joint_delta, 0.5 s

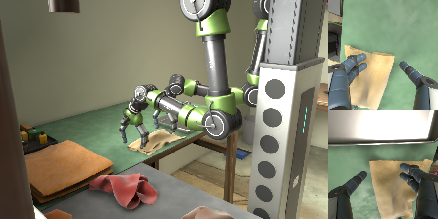R joints -42 0 104 -24 -71 -142, 433 42 31, 0 0 -100, -100 -10 0, 74, tips 0 -46 146, 12 45 146, -12 45 146. L joints 3 -18 121 -8 -64 -167, 414 253 32, 0 0 -100, 97 26 0, 74, tips 0 46 145, 12 -46 147, -12 -45 147. Torso joints 602. Base. Camera -468 974 534, 66 -68 -30, -72 -69 -1

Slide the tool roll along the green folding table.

R503499481500517505501t500500500i500500500m500500500 L495500481495518508499t500500500i500500500m500500500 B500500500
